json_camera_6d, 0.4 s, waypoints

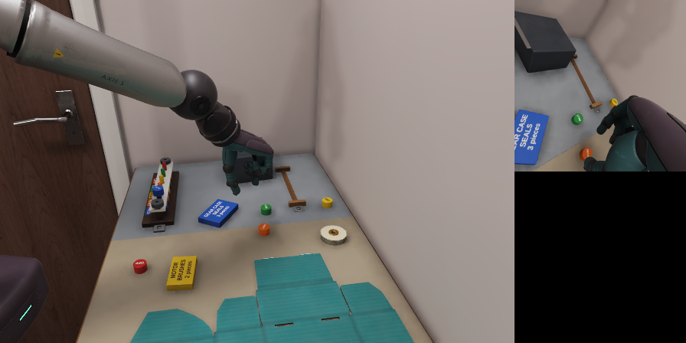R -22 25 777, 2 89 45, 73 -32 60, 21, tips 15 22 124, 15 72 125, 7 43 74, -10 40 66, -21 39 60. Base. Camera 483, -3 -89 -45
{"arm": {"position": [-0.022, 0.025, 0.777], "rotation": [-0.679, -0.318, 0.662, 0.734, -0.323, 0.598], "gripper": 0.021, "thumb": [0.015, 0.022, 0.124], "index": [0.015, 0.072, 0.125], "middle": [0.007, 0.043, 0.074], "ring": [-0.010, 0.040, 0.066], "little": [-0.021, 0.039, 0.060]}, "base": [0.000, 0.000, 0.000]}

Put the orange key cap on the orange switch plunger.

{"arm": {"position": [0.014, 0.088, 0.795], "rotation": [-0.702, -0.305, 0.644, 0.712, -0.334, 0.618], "gripper": 0.021, "thumb": [0.015, 0.022, 0.124], "index": [0.015, 0.071, 0.125], "middle": [0.007, 0.043, 0.074], "ring": [-0.010, 0.040, 0.066], "little": [-0.021, 0.039, 0.060]}, "base": [0.000, 0.000, 0.000]}
